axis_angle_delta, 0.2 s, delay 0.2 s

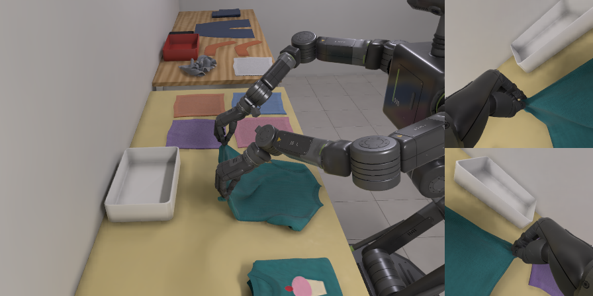R 621 -163 122, 11 0 -99, 99 1 11, 0, tips 14 43 125, 22 49 125, 5 52 126, -13 47 122, -27 48 109. L 621 125 123, 12 0 -99, -99 0 -12, 0, tips 14 -42 125, 23 -54 127, 3 -48 125, -13 -47 122, -27 -49 109. Base. Camera 634 998 823, 0 -85 -53, -100 2 -3

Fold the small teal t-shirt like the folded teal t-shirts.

right position: 4.4 0.0 -4.1; rotation: -0.04 -0.99 -0.12 2.5; thumb: 0.6 3.9 -2.2; index: -0.3 -2.1 -1.1; middle: 0.0 -1.2 -0.6; ring: 0.0 0.0 0.0; little: 0.0 0.1 0.0
left position: 4.3 0.0 -4.0; rotation: -0.12 -0.99 0.03 2.1; thumb: 0.6 -3.8 -2.2; index: -0.5 2.6 -1.2; middle: 0.2 0.9 -0.5; ring: 0.0 0.0 0.0; little: 0.0 -0.1 0.0
base: 0.0 0.0 0.0
